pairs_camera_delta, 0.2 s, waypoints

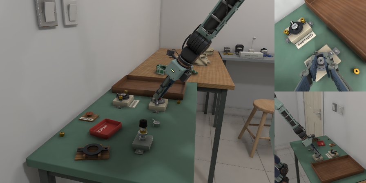R 98 11 942, -44 66 60, 64 -23 73, 19. Camera 388, 1 -94 -34

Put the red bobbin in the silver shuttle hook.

position x=+0 y=+6 z=+2 grip=-5
